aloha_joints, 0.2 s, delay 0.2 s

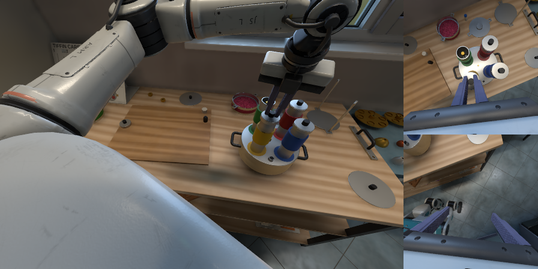R joints 18 108 8 132 -59 97 -138, 269 -349 305, 0 0 -100, 0 -100 0, 128. L joints 102 21 -88 88 -94 93 78, 539 81 267, 27 6 -96, 20 -98 0, 17. Torso joints 371. Base. Head 36 49. Camera 133 46 557, 53 39 -75, 59 -81 0
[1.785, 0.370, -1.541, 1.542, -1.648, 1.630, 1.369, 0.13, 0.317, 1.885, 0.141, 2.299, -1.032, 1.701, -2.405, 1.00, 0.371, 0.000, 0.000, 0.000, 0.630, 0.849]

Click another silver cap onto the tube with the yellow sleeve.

[1.740, 0.377, -1.567, 1.558, -1.686, 1.589, 1.382, 0.00, 0.296, 1.893, 0.151, 2.293, -1.032, 1.692, -2.410, 1.00, 0.370, 0.000, 0.000, 0.000, 0.629, 0.849]
